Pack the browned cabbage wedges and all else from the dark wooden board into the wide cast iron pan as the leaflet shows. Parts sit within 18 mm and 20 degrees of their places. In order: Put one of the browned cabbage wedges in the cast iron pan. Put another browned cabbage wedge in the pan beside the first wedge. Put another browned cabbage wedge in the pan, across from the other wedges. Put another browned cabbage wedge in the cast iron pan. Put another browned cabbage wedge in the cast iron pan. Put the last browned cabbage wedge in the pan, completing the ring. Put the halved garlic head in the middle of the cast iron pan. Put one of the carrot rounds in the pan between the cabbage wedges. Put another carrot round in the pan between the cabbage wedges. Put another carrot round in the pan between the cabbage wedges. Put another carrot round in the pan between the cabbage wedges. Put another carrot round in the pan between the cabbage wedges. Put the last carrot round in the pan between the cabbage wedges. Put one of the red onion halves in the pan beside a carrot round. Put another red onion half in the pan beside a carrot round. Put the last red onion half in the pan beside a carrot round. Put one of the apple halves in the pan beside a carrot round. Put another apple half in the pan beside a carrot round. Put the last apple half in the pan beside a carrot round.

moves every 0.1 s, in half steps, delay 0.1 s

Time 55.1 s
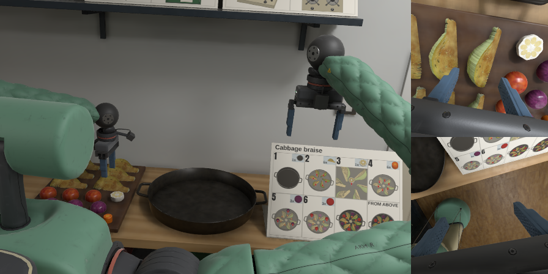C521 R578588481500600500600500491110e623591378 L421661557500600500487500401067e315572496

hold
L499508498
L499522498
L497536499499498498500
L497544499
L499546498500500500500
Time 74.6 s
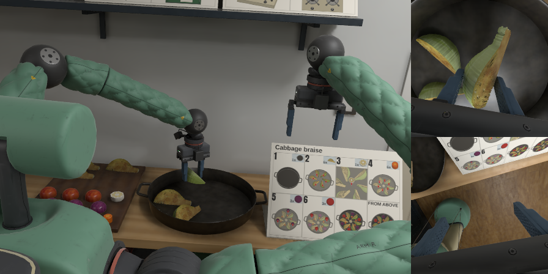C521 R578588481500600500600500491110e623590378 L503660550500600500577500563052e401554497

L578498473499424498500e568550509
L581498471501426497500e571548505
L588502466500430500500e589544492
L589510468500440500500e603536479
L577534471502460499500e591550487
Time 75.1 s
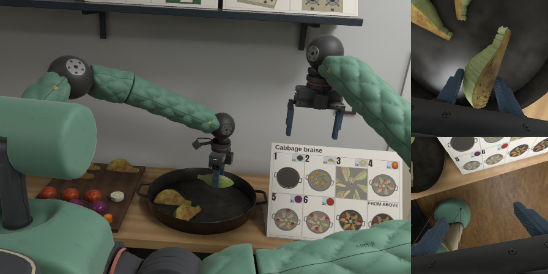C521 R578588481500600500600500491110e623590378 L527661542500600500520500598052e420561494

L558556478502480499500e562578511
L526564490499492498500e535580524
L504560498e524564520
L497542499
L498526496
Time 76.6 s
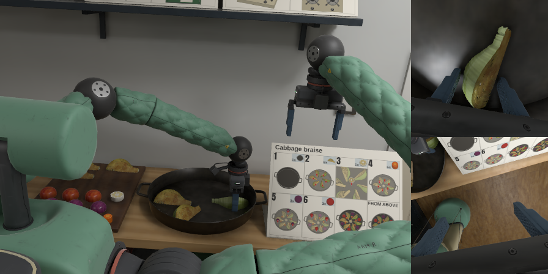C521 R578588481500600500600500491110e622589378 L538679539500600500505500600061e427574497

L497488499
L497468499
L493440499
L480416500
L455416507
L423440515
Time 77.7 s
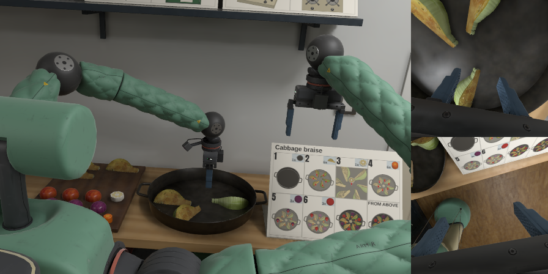C521 R577588481500600500600500491110e622590378 L508660546501600500505500600062e397556499

L392496523
L392496523500498500500
L389498527
L393498525
L393496525
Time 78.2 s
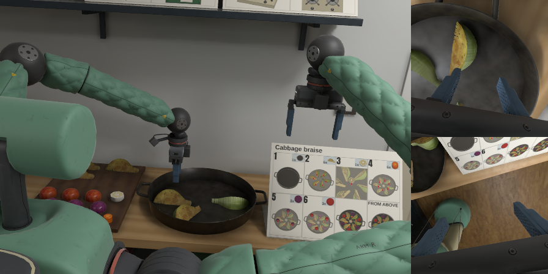C521 R578588481500600500600500491110e623590378 L479660554501600500504500600062e373552500

L390496524
L392496523
L393496525
L391498526
L389498527
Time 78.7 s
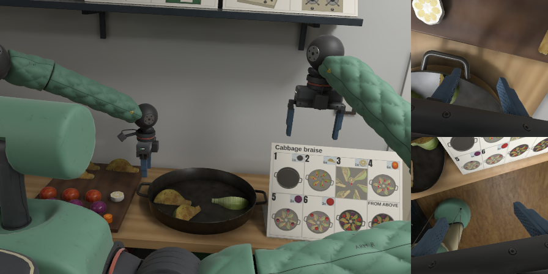C521 R578588481500600500600500491110e623590378 L450660561501600500504500600062e349552498

L392498523e425528499
L394496524e419540502
L391496526e409556504
L389498527500498500500e410558501
L390500524e421550495
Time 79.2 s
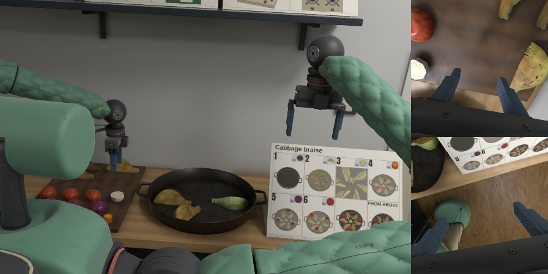C521 R578588481500600500600500491110e623590378 L421660568501600500504500600062e323561495

L393498525e424556493
L393498525e430554490
L394500524e442542489
L403502523e444554493
L423508515e457552498
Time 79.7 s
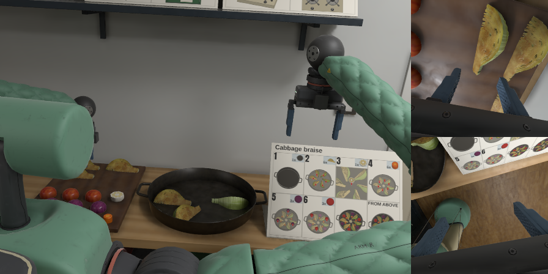C521 R578588481500600500600500491110e623591378 L392660576501600500503500600062e301573489

L448514511e478534501
L474508505501500502500e499516507
L489504501
hold
hold
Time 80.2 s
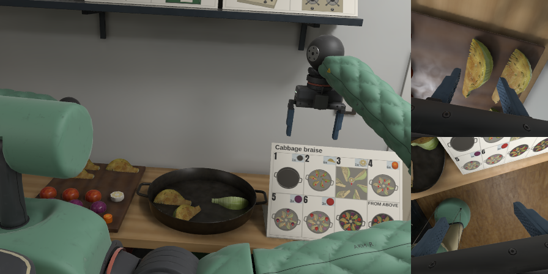C521 R578589481500600500600500491110e623591378 L383663578500600500503500600062e297577488

hold
L497514497500498500505
L497532499
L497544499500498500500
L497548499
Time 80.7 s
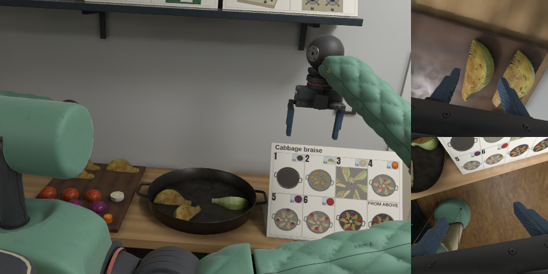C521 R578588481500600500600500491110e623591378 L382668578500600500502500600067e297580490

L498540496
L498526496
L498510496
L499502498
hold
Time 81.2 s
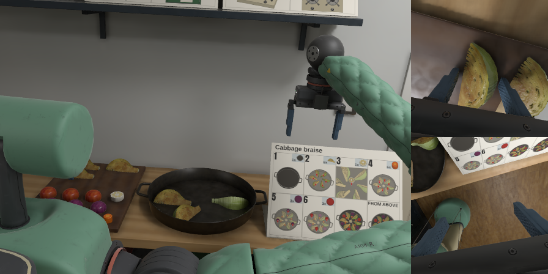C521 R578588481500600500600500491110e623591378 L382676578500600500502500600066e297583491

hold
L499500498500500500479
hold
hold
hold
hold
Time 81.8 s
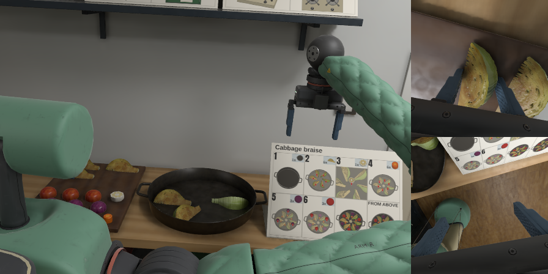C521 R578588481500600500600500491110e623591378 L382676578500600500502500600052e298583491

hold
L497482499499500498492
L501458497
L518432496502500499500e521472502
L541422492503502501500
L571438492500512500500
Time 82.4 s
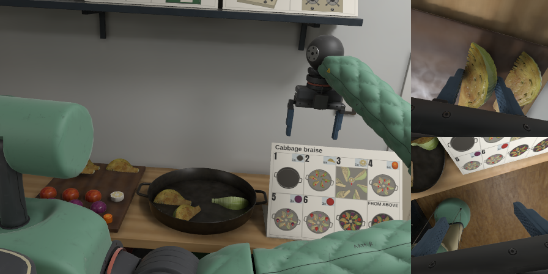C521 R577588481500600500600500491110e623591378 L385666578500600500502500600052e300577490

L594468490498522501500
L606490491500536500500
L606496491502546499500e578506546
L604498487499552498500e579508543
L608496486499556498500
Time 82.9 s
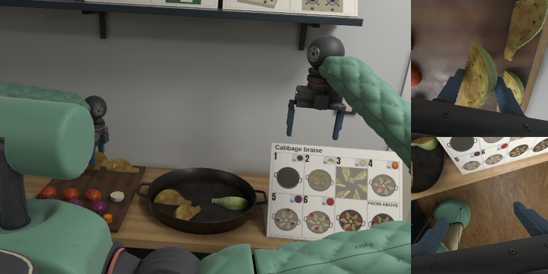C521 R578589481500600500600500491110e623590378 L412660576500600500532500595052e317575499

L607494488502556499500
L605496489502554499500
L604498487500554500500
L607498488500556500500
L605498489501554497500e594522532
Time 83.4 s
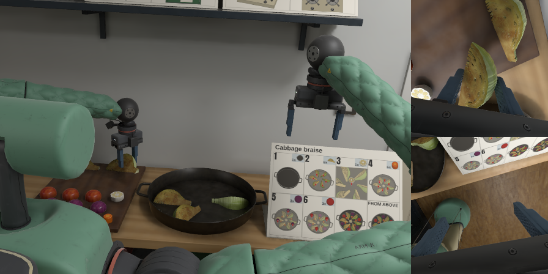C521 R578588481500600500600500491110e623590378 L442660573499600500576501565052e338579508

L605496489501554497500
L606496487502556499500
L604496487502554499500
L607496488500554500500
L605496489500554500500
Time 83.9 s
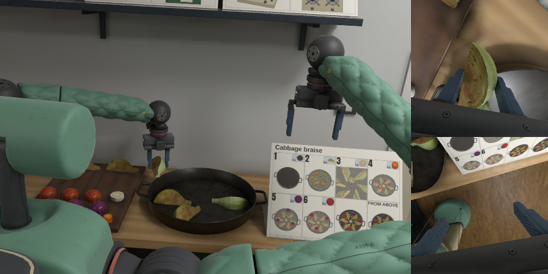C521 R578588481500600500600500491110e623590378 L472660570500600500598500519052e362584514

L605496489502556499500
L605498489501556497500e611530506
L605496489501554497500
L607496488502552499500
L604502487502544499500
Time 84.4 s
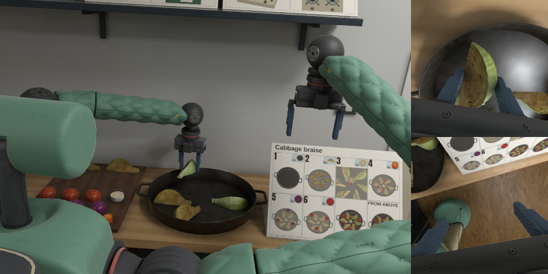C521 R578588481500600500600500491110e623590378 L501660568500600500594500467052e389589514

L601510489502536499500
L582536491500522500500
L558558493500510500500
L529564496
L505560497
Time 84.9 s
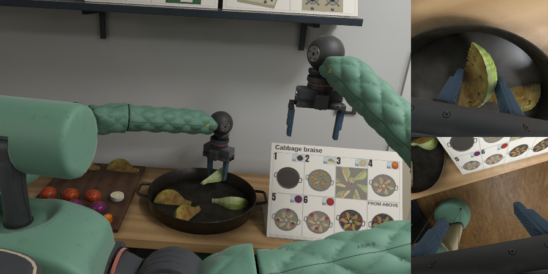C521 R578589481500600500600500491110e622589378 L524670566500600499584500445052e409600512

L495542498
L495524498
L498510496
hold
hold
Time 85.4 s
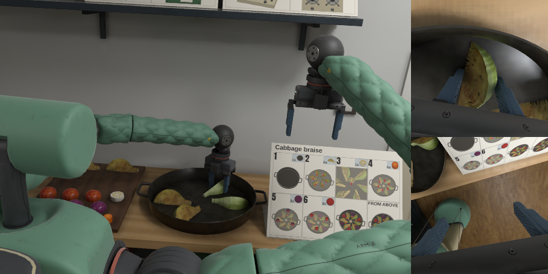C521 R578588481500600500600500491110e623590378 L524679566500600500584500446052e410604513

L497496499
hold
hold
hold
L495496498
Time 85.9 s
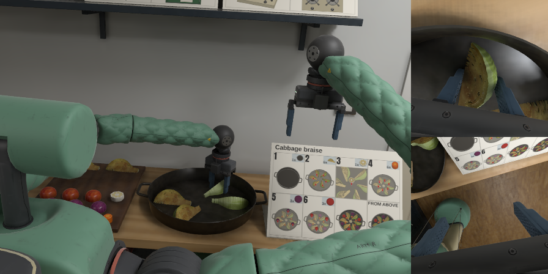C521 R578588481500600500600500491110e623590378 L524679566500600500584500446052e409604513

hold
hold
L499496498
hold
L498496496502500499510
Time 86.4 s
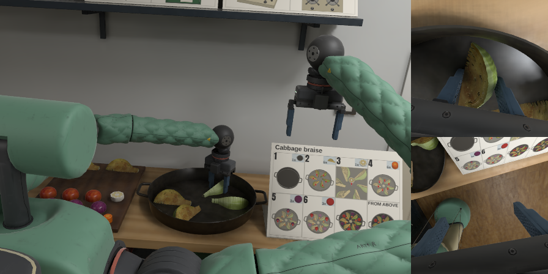C521 R578588481500600500600500491110e623590378 L524679566500600500584500446052e409604513

hold
hold
hold
L497488499
L497470499
L493442499
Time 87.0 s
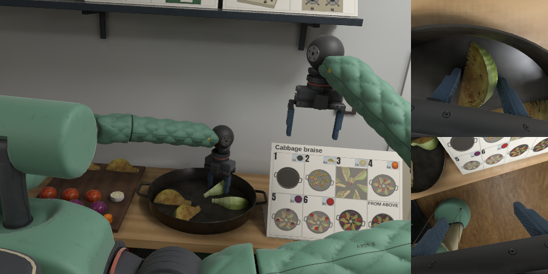C521 R578588481500600500600500491110e623590378 L524678566500600500584500446062e409602513

L485418500
L462418509500506500500
L431442518500514500500
L406468525498522501500
L397484530498530501500
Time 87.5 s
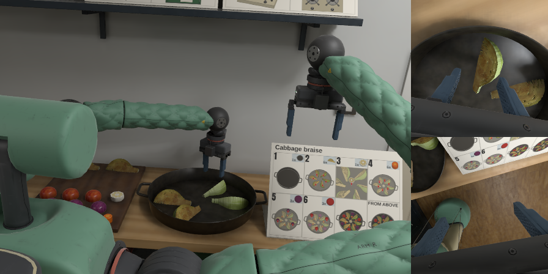C521 R578588481500600500600500491110e623590378 L513661569500600501580500440062e395593514

L399494529500534500500e433506511
L399496529500536500500e433504509
L398496527500536500500e429514508
L396496528500536500500e431516508
L396498528500536500500
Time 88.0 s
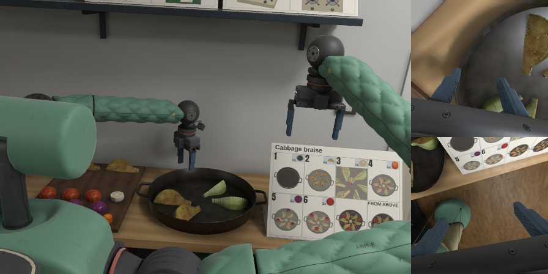C521 R578588481500600500600500491110e623590378 L486660577500600500556500417062e372593517

L394496529500536500500
L396498528500536500500
L397498530500534500500
L399498529498534501500
L396496528498536501500
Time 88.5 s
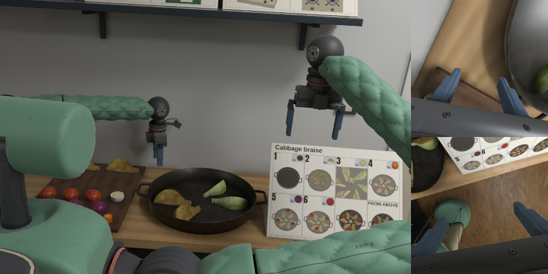C521 R578588481500600500600500491110e623590378 L458660585501600500526500403062e349596515

L396496528500536500500e446512492
L398498527502532499500
L401500528501526502500
L410504524501518502500
L430508519500510500500
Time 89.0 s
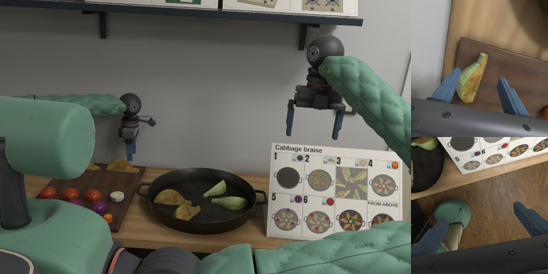C521 R577588481500600500600500491110e623590378 L431660593500600500497500400062e332598512

L453510513
L476508505
L491502500
hold
hold
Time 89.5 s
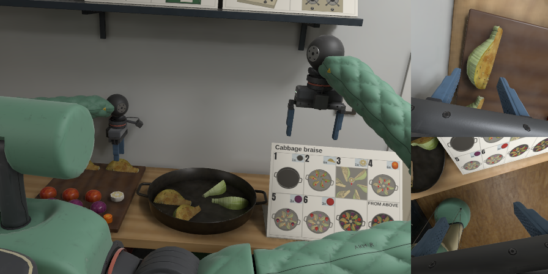C521 R578588481500600500600500491110e623591378 L423663596500600500494500400062e328599511

hold
L499514498500500500505
L501532497500498500500
L501548497
L499550498
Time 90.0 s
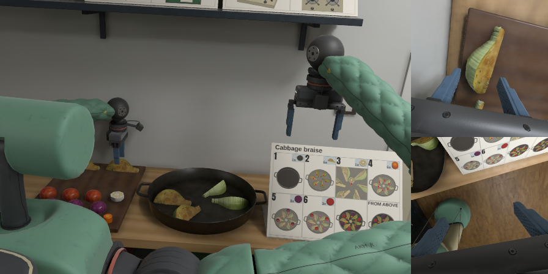C521 R578588481500600500600500491110e623591378 L423669596500600500495500400067e328602511

L499542498
L499526498e517516508
L499510498
hold
hold
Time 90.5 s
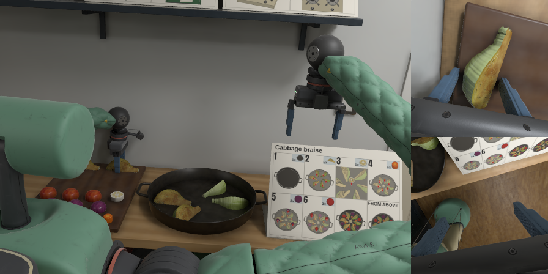C521 R578588481500600500600500491110e623591378 L423676596500600500495500400066e329605512

hold
L498500496500498500479
hold
hold
hold
hold
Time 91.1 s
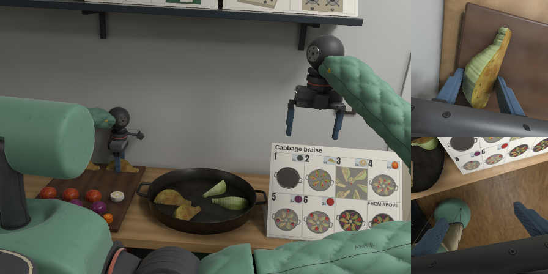C521 R578588481500600500600500491110e623590378 L423676596500600500495500400052e329605512

hold
L497482499500500500492
L501462497
L514434492
L532422483502504499500
L558440473500516500500
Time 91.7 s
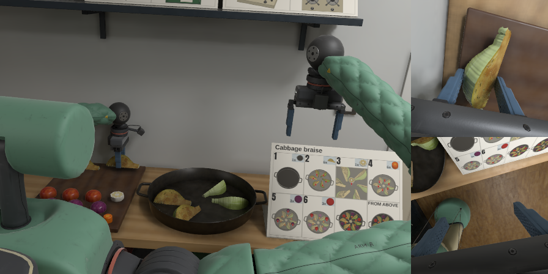C521 R578588481500600500600500491110e623591378 L426667595500600500495500400051e330600512

L583464464500530500500
L596484460500540500500e573500519
L595492458500546500500e572502518
L595496458499548498500e574508517
L595498458499548498500
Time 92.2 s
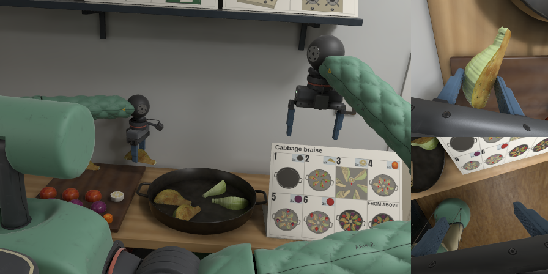C521 R578589481500600500600500491110e623590378 L449660586500600500463500407051e345597515

L595496458500548500500
L595494458500550500500
L595496458502548499500
L594500459501548497500
L592504460499544498500
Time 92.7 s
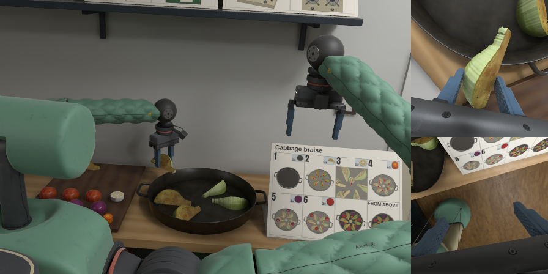C521 R578588481500600500600500491110e623590378 L476660575500600500425500433051e364599518

L588514462500538500500e592516504
L571538467500526500500
L545558479502512499500
L521564488
L505556496
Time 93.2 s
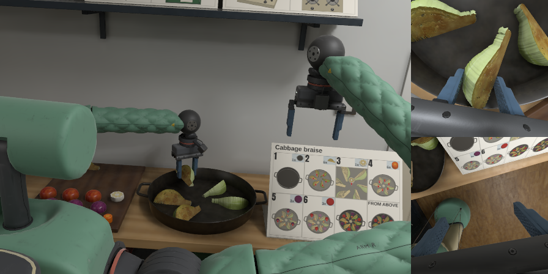C521 R578588481500600500600500491110e623590378 L495671567500600500411500454051e377605519

L497540497
L497524497
L497510497
hold
hold
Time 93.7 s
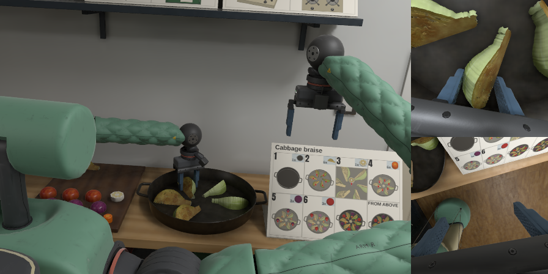C521 R578588481500600500600500491110e623590378 L495679567500600500411500454051e378609519

hold
L499498498500500500510
hold
hold
hold
L497494499
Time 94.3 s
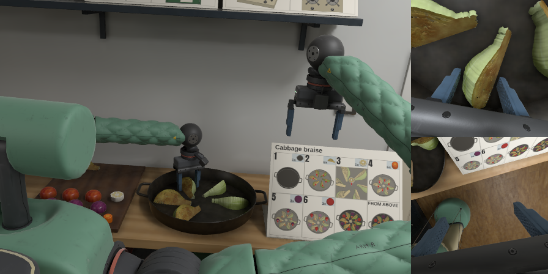C521 R578588481500600500600500491110e623590378 L495679567500600500411500454061e378609519

L497476499
L495454498
L485426500
L469412505500498500500
L437426516500490500500
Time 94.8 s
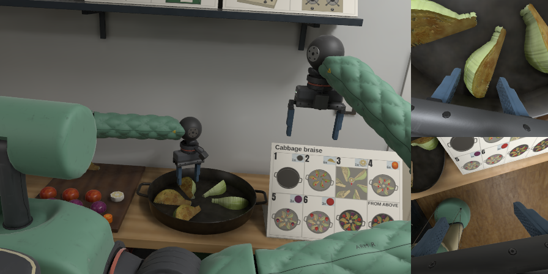C521 R578588481500600500600500491110e623590378 L493668568500600500411500454061e374602518

L407460523500482500500
L388482529499474498500e426492497
L386494530499470498500
L392498528500468500500
L392496528501468502500
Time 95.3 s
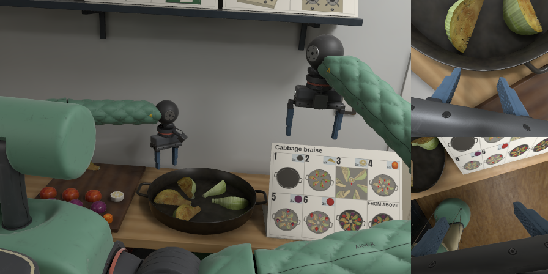C521 R577588481500600500600500491110e623590378 L467660575501600500423501436061e351598516

L391496526498468501500
L391498526498468501500
L390498529500468500500
L388496529500468500500e442502485
L390496529500468500500e446500483
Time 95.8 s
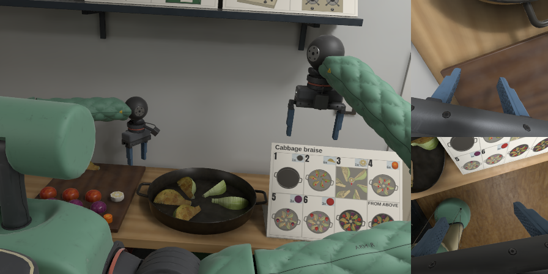C521 R578588481500600500600500491110e623590378 L437660583501600500446500416061e330598511

L389496527500466500500
L389500527500466500500
L392498528500468500500
L390498529500470500500
L392498528500472500500e461506483
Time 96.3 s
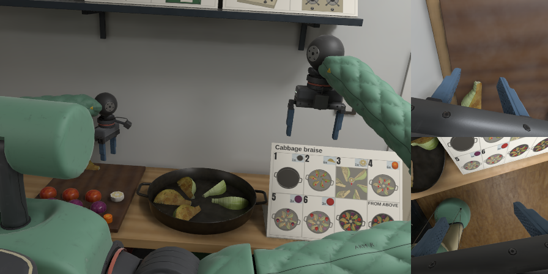C521 R578588481500600500600500491110e623591378 L408660591501600500474500403061e312600504

L395500526501478502500e467508485
L405502524501486502500e472512487
L434510515e487514495
L458512510e498510501
L482508504500500500500e507508506
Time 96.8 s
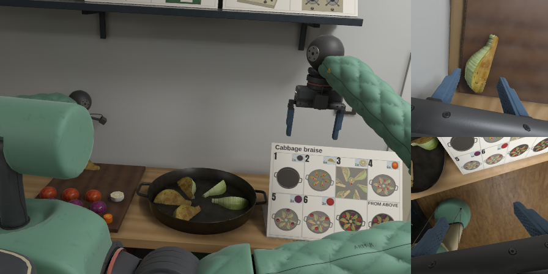C521 R578588481500600500600500491110e623591378 L385662597500600500488500401061e303601500

L493500499e510508508
hold
hold
hold
hold
L499498498
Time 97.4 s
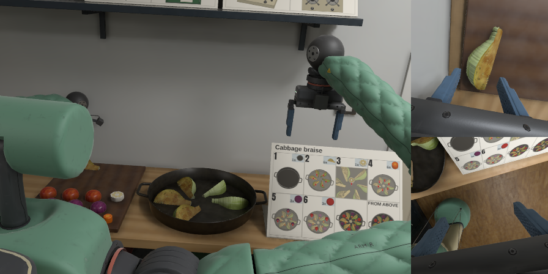C521 R578588481500600500600500491110e623591378 L383663598500600500489500401061e302601499

L501498497
hold
hold
hold
L497514499500500500505
L497532499
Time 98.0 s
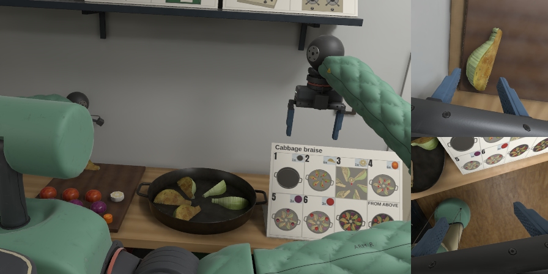C521 R578588481500600500600500491110e623591378 L383664598500600500489500401061e303601500

L497546499500498500500
L497548499
L499540498
L498526496
L498510496
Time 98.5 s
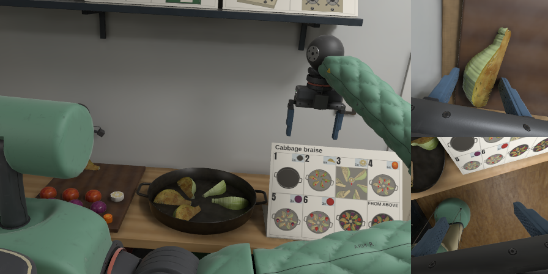C521 R578588481500600500600500491110e623591378 L384676598500600500490500401066e303607500

hold
hold
hold
L497502499500500500480
hold
hold
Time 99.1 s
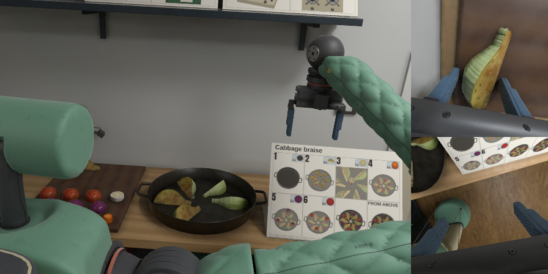C521 R578588481500600500600500491110e623591378 L384676598500600500490500401063e303607501

hold
L498502496
hold
L498502496500500500492
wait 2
L498480496
L500458496
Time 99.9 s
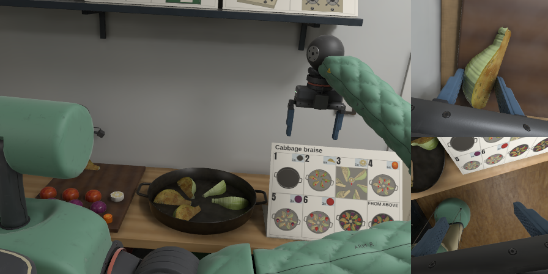C521 R578588481500600500600500491110e623591378 L383675598500600500490500401052e303606500

L518432487
L540420473500498500500e522464505
L566440457500490500500e532468512
L583470446500480500500e536482516
L594490441500468500500e542488520
